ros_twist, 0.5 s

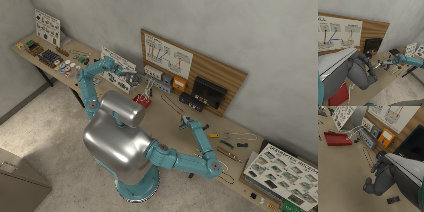R 411 -197 179, -14 22 -96, 84 54 0, 11, tips 18 29 107, 17 66 108, 7 43 74. L 321 111 518, -30 -74 -60, -95 25 17, 0, tips 18 -36 105, 19 -56 107, 6 -45 63. Base. Camera -204 -402 1418, 45 30 -84, 56 -83 1

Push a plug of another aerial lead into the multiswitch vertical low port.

right_twist: {linear: {x: 0.000, y: 0.000, z: 0.000}, angular: {x: 0.00, y: 0.00, z: 0.00}}
right_gripper: {position: 0.011}
right_thumb: {thumb_x: 0.000, thumb_y: 0.000, thumb_z: 0.000}
right_index: {index_x: 0.000, index_y: 0.000, index_z: 0.000}
right_middle: {middle_x: 0.000, middle_y: 0.000, middle_z: 0.000}
left_twist: {linear: {x: 0.098, y: -0.033, z: 0.045}, angular: {x: -0.02, y: -0.15, z: 0.84}}
left_gripper: {position: 0.000}
left_thumb: {thumb_x: 0.000, thumb_y: 0.000, thumb_z: 0.000}
left_index: {index_x: 0.000, index_y: 0.000, index_z: 0.000}
left_middle: {middle_x: 0.000, middle_y: 0.000, middle_z: 0.000}
cmd_vel: {linear: {x: 0.000, y: 0.000}, angular: {z: 0.000}}
